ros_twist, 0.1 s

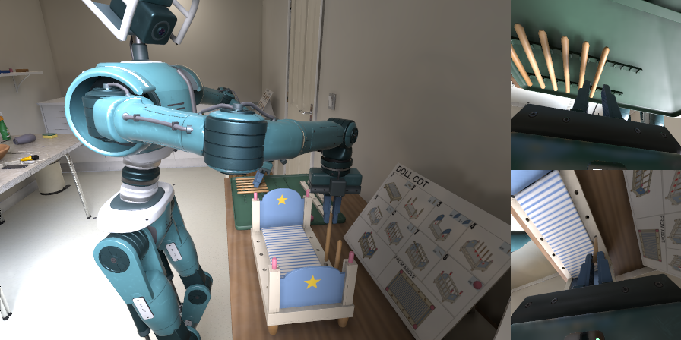R 515 -172 997, 0 0 -100, 100 -2 0, 8. L 312 381 846, -37 -6 -93, 16 -99 0, 22. Base. Camera 360 -794 1352, -4 94 -35, 100 4 0

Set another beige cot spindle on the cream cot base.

right_twist: {linear: {x: 0.000, y: 0.000, z: 0.000}, angular: {x: 0.00, y: 0.00, z: 0.00}}
right_gripper: {position: 0.000}
left_twist: {linear: {x: 0.006, y: 0.003, z: -0.007}, angular: {x: 0.00, y: 0.00, z: 0.00}}
left_gripper: {position: 0.022}
cmd_vel: {linear: {x: 0.000, y: 0.000}, angular: {z: 0.00}}
